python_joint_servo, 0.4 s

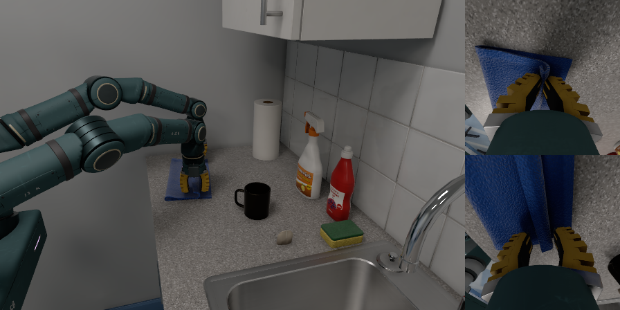R joints -28 81 14 42 -32 70 -34, 620 216 35, 1 4 -100, 98 -18 0, 36. L joints 17 59 -14 48 -7 66 59, 671 454 35, 0 0 -100, 99 -17 0, 2. Torso joints 135. Camera 474 -700 561, 26 88 -41, 96 -28 1
right.servo_j([-0.497, 1.411, 0.249, 0.738, -0.553, 1.225, -0.588])
right.gripper.move(0.036)
left.servo_j([0.295, 1.022, -0.252, 0.843, -0.117, 1.150, 1.027])
left.gripper.move(0.002)
torso.move(0.135)

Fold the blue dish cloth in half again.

right.servo_j([-0.497, 1.410, 0.249, 0.741, -0.553, 1.223, -0.587])
right.gripper.move(0.035)
left.servo_j([0.295, 1.022, -0.252, 0.843, -0.117, 1.149, 1.028])
left.gripper.move(0.035)
